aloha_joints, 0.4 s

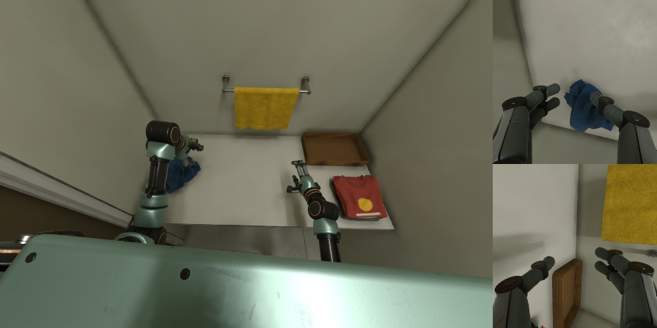R joints -20 -2 112 24 -30 -30, 514 -177 159, 88 21 -43, 41 11 90, 60, tips 0 -39 146, 12 38 147, -12 38 147. L joints 11 10 113 12 -103 0, 522 274 210, 34 -4 -94, -94 7 -34, 45, tips 0 32 146, 12 -30 147, -12 -30 146. Torso joints 842. Base. Head 5 57. Camera 125 11 790, 54 4 -84, 9 -100 0
[0.186, 0.180, 1.964, 0.216, -1.790, 0.004, 0.36, 0.000, 0.032, 0.146, 0.012, -0.030, 0.147, -0.012, -0.030, 0.146, -0.351, -0.041, 1.952, 0.419, -0.524, -0.519, 0.48, 0.000, -0.039, 0.146, 0.012, 0.038, 0.147, -0.012, 0.038, 0.147, 0.842, 0.000, 0.000, 0.000, 0.087, 0.995]

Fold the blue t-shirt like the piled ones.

[0.186, 0.169, 1.969, 0.202, -1.796, -0.001, 0.36, 0.000, 0.032, 0.146, 0.012, -0.030, 0.147, -0.012, -0.031, 0.146, -0.353, -0.030, 1.952, 0.428, -0.520, -0.514, 0.48, 0.000, -0.040, 0.146, 0.012, 0.038, 0.147, -0.012, 0.038, 0.147, 0.842, 0.028, 0.066, 0.060, 0.088, 0.995]
